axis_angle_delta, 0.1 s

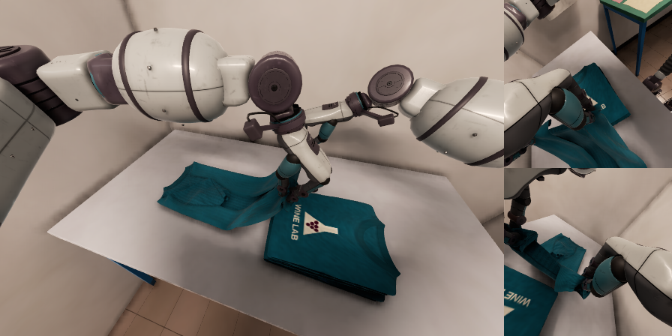R 699 -86 236, 3 22 -98, 16 96 22, 0, tips 21 45 153, 31 62 155, 7 61 153. L 497 -43 236, 3 21 -98, 16 96 21, 0, tips 21 -43 153, 31 -62 155, 4 -62 154. Base. Head 9 43. Camera 228 11 561, 72 11 -68, 15 -99 0

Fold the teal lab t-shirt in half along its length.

right position: 0.4 3.1 0.7; rotation: -0.99 0.00 0.11 2.6; thumb: 0.5 3.5 -1.5; index: -0.3 -2.5 -1.2; middle: 0.0 -0.8 -0.5
left position: 0.5 3.0 0.7; rotation: -0.98 0.19 0.01 2.1; thumb: 0.4 -3.7 -1.6; index: -0.3 2.4 -1.2; middle: 0.2 1.0 -0.5
base: 0.0 0.0 0.0
head: -0.1 0.1
